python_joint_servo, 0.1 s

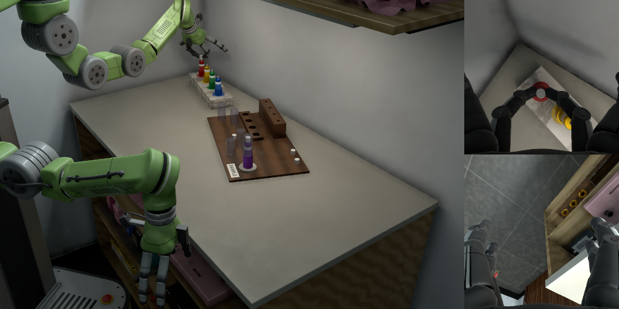R joints 5 9 71 28 127 138 33, 581 -235 841, 0 0 -100, 0 100 0, 126, tips 18 -74 147, 18 74 147, -18 74 147, -18 -74 147. L joints 72 33 39 44 145 96 -111, 276 874 937, 9 59 -80, 99 -15 0, 126, tips 18 98 131, 18 -102 130, -18 -13 147, -18 12 145. Torso joints 606. Base. Camera 920 -890 1556, -25 83 -51, 96 28 -1
right.servo_j([0.079, 0.163, 1.235, 0.487, 2.225, 2.410, 0.575])
right.gripper.move(0.126)
right.move_thumb(0.018, -0.074, 0.147)
right.move_index(0.018, 0.074, 0.147)
right.move_middle(-0.018, 0.074, 0.147)
right.move_ring(-0.018, -0.074, 0.147)
left.servo_j([1.257, 0.584, 0.676, 0.776, 2.538, 1.674, -1.932])
left.gripper.move(0.126)
left.move_thumb(0.018, 0.098, 0.131)
left.move_index(0.018, -0.102, 0.130)
left.move_middle(-0.018, -0.013, 0.147)
left.move_ring(-0.018, 0.012, 0.145)
torso.move(0.606)
base.move(0.000, 0.000, 0.000)

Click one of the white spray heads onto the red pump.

left.servo_j([1.257, 0.575, 0.666, 0.780, 2.545, 1.656, -1.923])
left.move_index(0.018, -0.103, 0.128)
left.move_middle(-0.018, 0.006, 0.138)
left.move_ring(-0.018, -0.006, 0.137)
